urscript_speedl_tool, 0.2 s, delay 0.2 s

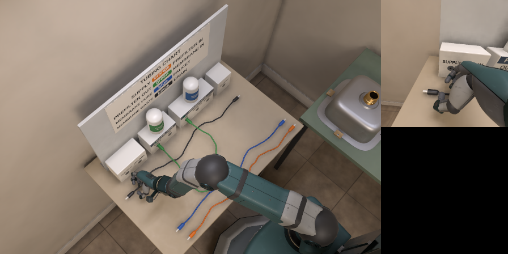R -213 1474 393, -51 82 -28, -49 0 87, 17, tips 17 24 106, 17 70 107, 6 43 74. Camera 2287, 1 91 42, 100 -1 0

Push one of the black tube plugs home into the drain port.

speedl(in_tool([0.005, -0.001, 0.084, 0.03, 0.05, -0.02]), a=5)
rq_move(229)
set_thumb([-0.002, 0.028, -0.001])
set_index([0.003, -0.027, 0.000])
set_middle([0.000, 0.000, 0.000])
